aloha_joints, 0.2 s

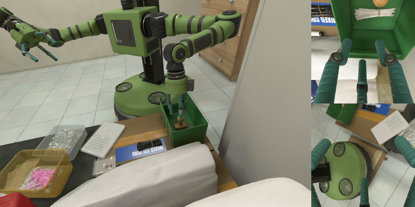R joints 80 38 -51 84 -61 90 -44, 493 -75 655, -13 76 -63, 99 14 -4, 102. L joints 83 100 -90 127 -106 78 -76, 347 448 431, 18 14 -97, -95 27 -13, 45. Torso joints 227. Camera 740 648 834, -62 -48 -62, -55 83 -10
[1.441, 1.742, -1.572, 2.209, -1.842, 1.363, -1.335, 0.44, 1.399, 0.665, -0.887, 1.472, -1.059, 1.572, -0.773, 1.00, 0.227]

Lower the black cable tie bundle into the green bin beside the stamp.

[1.462, 1.574, -1.521, 2.255, -1.914, 1.408, -1.155, 0.57, 1.399, 0.665, -0.887, 1.472, -1.060, 1.572, -0.773, 1.00, 0.227]
